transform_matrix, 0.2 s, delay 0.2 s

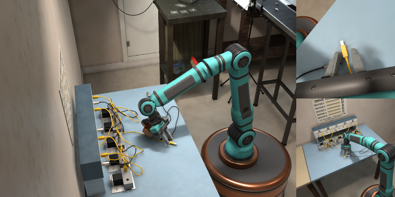R 605 135 26, -39 43 -81, 74 67 0, 27. Base. Camera 1071 1379 1283, -22 -77 -59, -95 31 -4
matrix: -0.547 0.740 -0.392 0.605 0.602 0.673 0.430 0.135 0.582 -0.001 -0.814 0.026; gripper: 0.027
base: 0.000 0.000 0.000

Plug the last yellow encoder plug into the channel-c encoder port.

matrix: -0.547 0.740 -0.391 0.600 0.602 0.673 0.430 0.140 0.581 0.000 -0.814 0.017; gripper: 0.001
